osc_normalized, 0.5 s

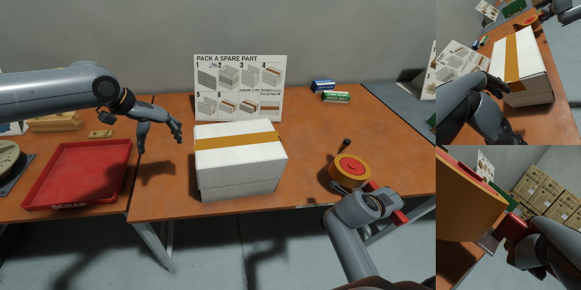R 301 -586 854, 6 -43 -90, 7 -90 44, 0, tips 29 72 88, 26 69 119, 6 32 74, -12 26 69. L 546 39 1050, -9 4 -99, -30 95 7, 88, tips 17 6 123, 28 -99 125, 6 -99 125, -17 -99 121. Base. Head -14 46. Camera 128 -21 1443, 68 -17 -72, -25 -97 0

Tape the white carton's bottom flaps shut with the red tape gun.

[-0.116, -0.067, -0.081, 0.003, 0.050, -0.102, 1.00, 0.000, 0.000, 0.000, 0.000, 0.000, 0.000, 0.000, 0.000, 0.000, 0.000, 0.000, 0.000, -0.044, 0.003, -0.237, -0.449, 0.071, -0.322, -0.84, 0.000, 0.000, 0.000, 0.000, 0.000, 0.000, 0.000, 0.000, 0.000, 0.000, 0.000, 0.000, 0.000, 0.000, 0.000, 0.000, 0.000]
